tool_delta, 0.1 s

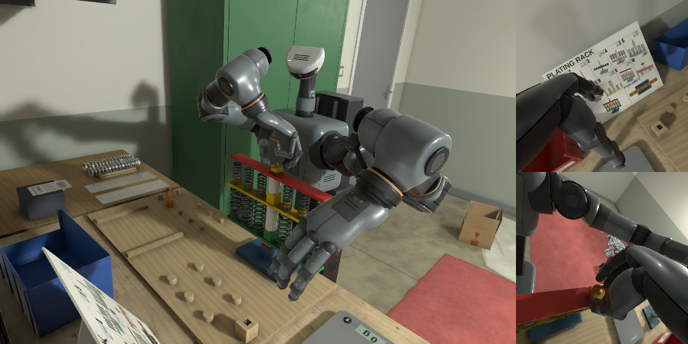R 64 282 772, 0 100 1, 100 0 4, 30, tips 16 24 123, 26 70 125, 6 70 124, -13 40 66. L 98 312 426, -16 97 20, 80 0 60, 96, tips 17 13 122, 29 -106 123, 6 -107 125, -18 -107 121. Camera 1486, 2 38 93, 100 -6 0

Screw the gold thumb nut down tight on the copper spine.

R499501500500500500501t500500500i500500500m500499500r500500500 L499500500
